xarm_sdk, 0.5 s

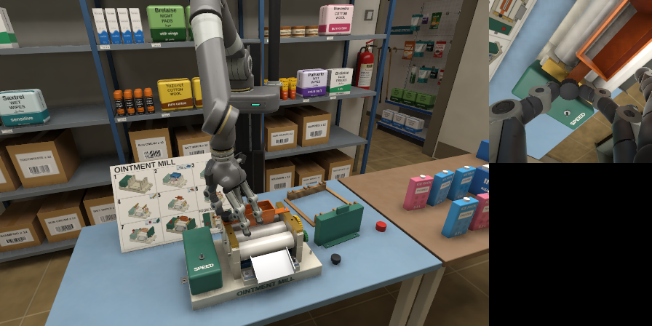R 613 44 199, 0 0 -100, 48 88 0, 24, tips 0 -27 176, 30 95 176, 0 21 178, -30 95 176. Base. Camera 1247 193 664, -89 -13 -43, -13 99 -3
arm.set_servo_cartesian([613.0, 43.6, 199.0, -179.8, 0.3, 151.1])
arm.set_gripper_position(135)
arm.move_thumb(0.0, -26.8, 175.8)
arm.move_index(30.3, 95.1, 175.8)
arm.move_middle(0.0, 20.6, 177.8)
arm.move_ring(-30.3, 95.3, 175.8)
base.move(0.0, 0.0, 0.0)

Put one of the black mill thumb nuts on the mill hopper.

arm.set_servo_cartesian([614.0, 43.1, 198.7, -180.3, 0.2, 92.1])
arm.set_gripper_position(54)
arm.move_thumb(0.0, -15.0, 172.0)
arm.move_index(30.3, 94.8, 175.9)
arm.move_middle(0.0, 1.7, 170.7)
arm.move_ring(-30.3, 94.9, 176.0)
